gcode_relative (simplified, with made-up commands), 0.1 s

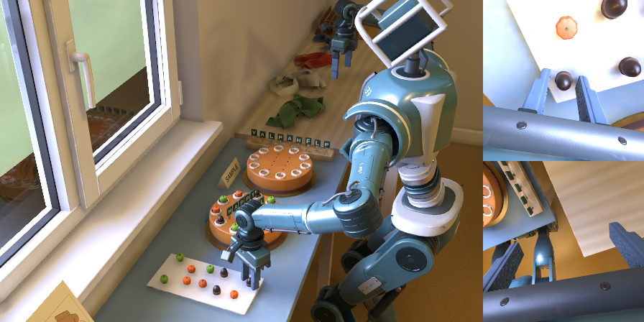R 339 -319 304, 0 0 -100, 0 -100 0, 110. L 248 498 27, 1 0 -100, 91 -42 0, 33. Base. Camera -308 1497 1070, 43 -74 -51, -87 -50 -1

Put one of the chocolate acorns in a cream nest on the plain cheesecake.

T2 G91 G1 X0.0 Y0.0 Z0.0 A0.0 B0.0 C0.0 S19.3
